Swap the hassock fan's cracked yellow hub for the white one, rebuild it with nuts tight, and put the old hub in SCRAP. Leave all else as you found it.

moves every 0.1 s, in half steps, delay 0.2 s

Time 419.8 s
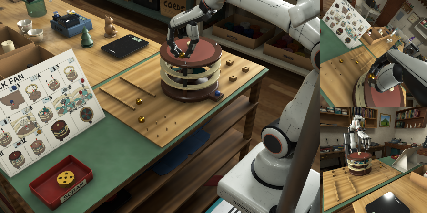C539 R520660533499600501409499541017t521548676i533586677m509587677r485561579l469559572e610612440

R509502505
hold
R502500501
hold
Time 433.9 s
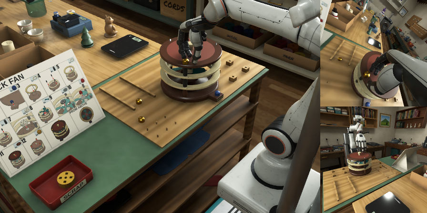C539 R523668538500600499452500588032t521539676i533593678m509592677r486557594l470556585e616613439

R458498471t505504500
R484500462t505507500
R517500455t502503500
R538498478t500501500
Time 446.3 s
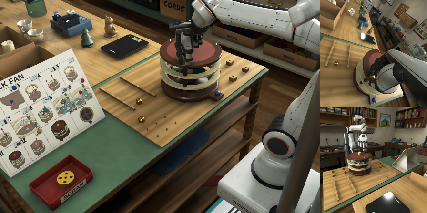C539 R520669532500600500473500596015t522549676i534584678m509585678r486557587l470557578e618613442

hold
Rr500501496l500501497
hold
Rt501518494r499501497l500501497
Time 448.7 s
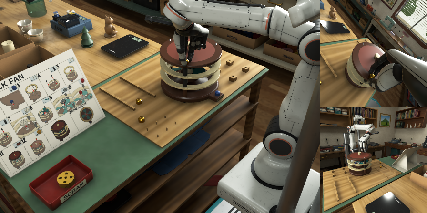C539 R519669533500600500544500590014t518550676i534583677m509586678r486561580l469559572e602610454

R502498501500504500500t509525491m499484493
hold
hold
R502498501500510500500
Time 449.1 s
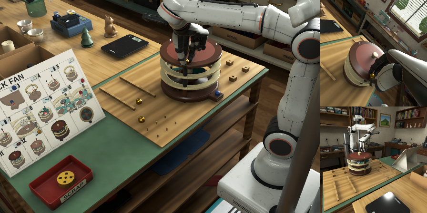C539 R519669533500600500549500587014t518550676i534583677m509586678r486561580l469559572e601610455

R502498501500526500500t510525491
R502498501500538500500
R502498501498540499500
R502498501498528499500
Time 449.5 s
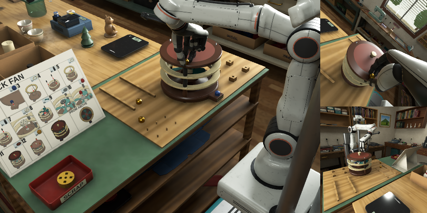C539 R519669533500600501562499578014t519550676i534583677m509586678r486561580l469559572e596610457

R502498501500514500500
hold
hold
R502498501500500500500t511526491
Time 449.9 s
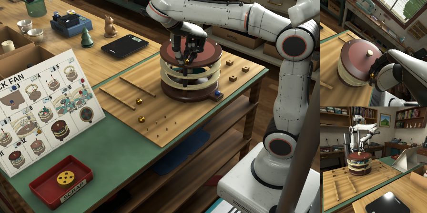C539 R519669533500600501572499570014t519550676i534583677m509586678r486561580l469559572e592610459

hold
hold
hold
hold
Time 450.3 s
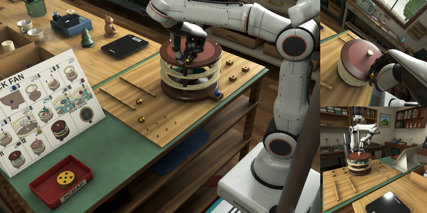C539 R519669533500600501571499570014t519550676i534583677m509586678r486561580l469559572e592610459

Rt508517495i498493498m499489496
Rt502504499i500498499m500497499
Rt500499500i500501500m500501500
Rt500499500i500501500m500502500
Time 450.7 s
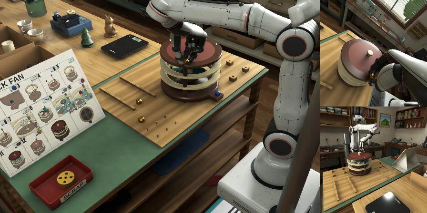C539 R519669533500600501571499570015t519549676i534583678m509586679r486561580l469559572e592610459

Rt500499500i500502500m500502500
Rt500498500i500503500m500502500
Rt501493500i500508500m500506499r500499502l500499502
Rt502490500i499510500m500509499r500496505l501496504
Rt502493500i499507500m500506499r500497509l501497507
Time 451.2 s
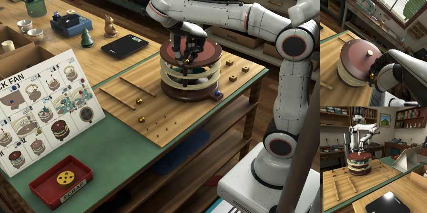C539 R519668533500600501572499570021t519546676i534587678m509589679r486561580l469559572e592610459

Rm500502500r500499505l501499504
Rr500500503l500500503
Rr500500503l500500502
hold
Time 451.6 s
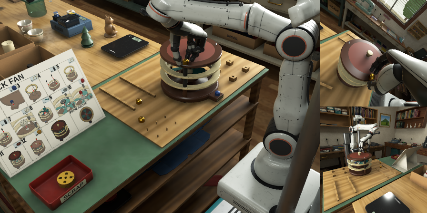C539 R519668533500600501572499570036t521538676i533595678m509596678r486558587l469556578e592610459

R502498499r500500503l501500502
R502490499r500500503l501500502
R502468501r500500503l501500502
R498446499500498500500r500500503l500500503
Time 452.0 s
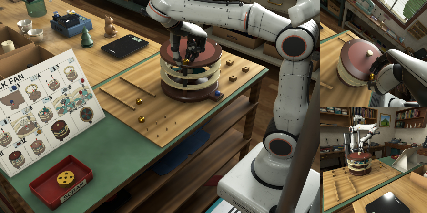C539 R520668533500600501572499570036t521538676i533595678m509596678r486557590l469556581e592610459

R484432499500492500500
R461436499500484500500l500500502
R427460500500474500500
R402488499500468500500
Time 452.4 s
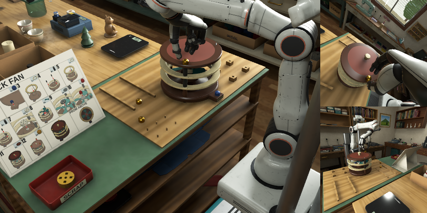C539 R517656533500600501569499573036t521538676i533595678m509596678r486557594l469556584e588611461

R394516498500470500500
R403538497499472502500
R418562497499470504500
R434580498501468504500
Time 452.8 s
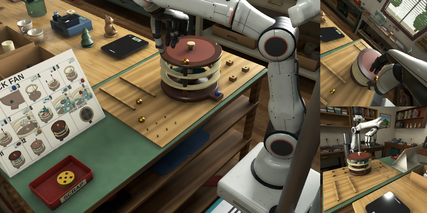C539 R496656532501600500552499586036t521538676i533595678m509595678r486557594l469556585e576614465

R449594498501466504500
R457602498501466504500
R467602499501468504500
R474598497501472504500
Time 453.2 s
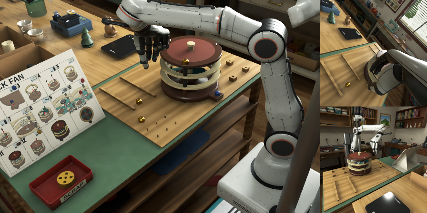C539 R482674532502600500529500596036t521538676i533595678m509595678r486557594l469556585e574614464

R480584498500478506500
R486562498501484504500
R494540498501490504500
R498520499501494504500
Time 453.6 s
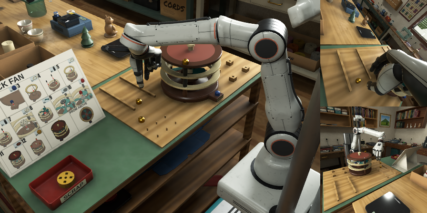C539 R476694532501600500510500599036t521538676i533595678m509595678r486557594l469556585e574614465

R500508500
hold
hold
hold
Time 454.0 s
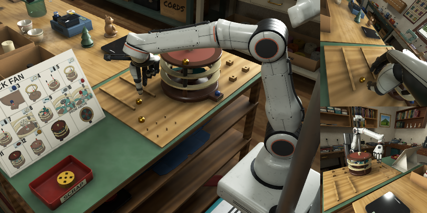C539 R475699532500600500506500600036t521538676i533595678m509595678r486557594l469556585e574614464

hold
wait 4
R496512499
R488526497
R487538496
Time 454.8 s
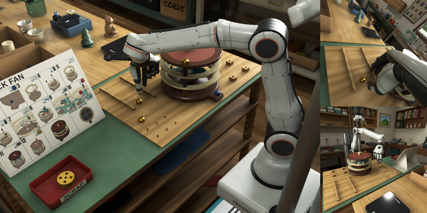C539 R474700532499600500506500600036t521538676i533595678m509595678r486557594l469556585e574614465

R488540497
R494540498500500500500
R498536499
R502528501
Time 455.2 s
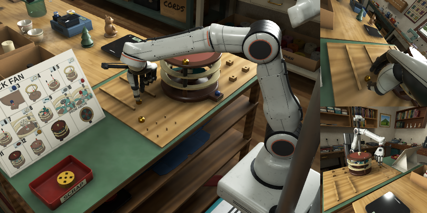C539 R472709531500600500507500600036t521538676i533595678m509595678r486557594l469556585e569616466

R504522501
R504514501
R502506501t501502500i500499500m500497500
R502502501t501507500i500493500m500492500
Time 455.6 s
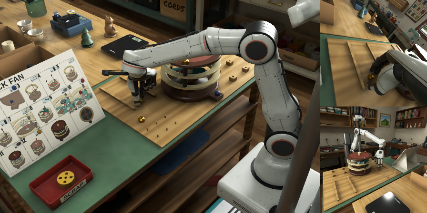C539 R472714531500600500507500600036t521538676i533595678m509595678r486557594l469556585e568616466

R502502499t500511500i500490500m500488500
Rt500506500i500493500m500498500
Ri500499500m500499499r500500499l501500499
Rt501505498i500500499m500498498r500500496l501500496
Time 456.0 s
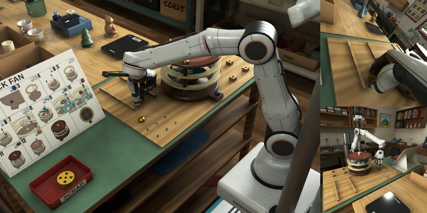C539 R472715531500600500506500600019t521546676i533587678m509586678r486557594l469556585e568616466

Ri500499499
Rt500502499i500500499m500498500r500500496l501501496
R502498501t500502500i500499500m500498500r500500496l501501496
R502496501t500503500i500498500r500500496
